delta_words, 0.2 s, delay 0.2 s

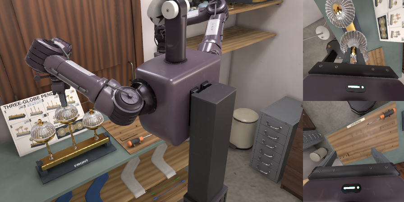R 60 569 1344, 7 100 -2, -95 6 -30, 110. L -444 580 1038, 0 100 1, -14 -1 99, 16. Base. Camera 933, -2 49 87, 100 4 0

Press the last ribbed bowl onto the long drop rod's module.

R left 2 away 1 tipaway 0 L down 6 tipnear 1 close 16 B500500500
